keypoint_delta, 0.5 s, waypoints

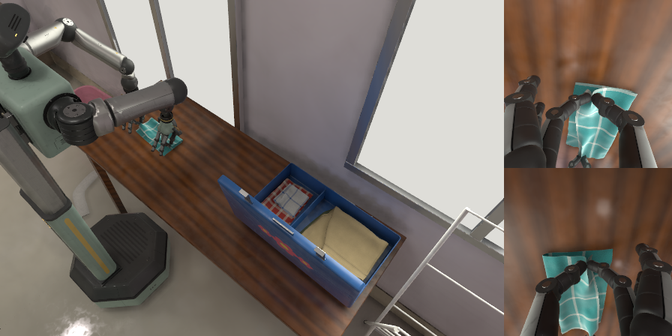R -408 1409 1206, -8 99 -12, -60 -15 -79, 0, tips 0 -11 145, 23 78 145, 0 6 147, -23 87 142. L -583 1406 1346, -2 99 -15, 60 14 79, 0, tips 0 14 144, 23 -78 145, 0 -2 146, -23 -77 145. Base. Camera 1452, 0 80 60, 100 0 0

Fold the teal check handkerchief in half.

R484516480501499500501499500t500514493i500501499m500478488r500501499 L483518478501500501501500501t500488495i500500500m500518490r500499500 B500500500
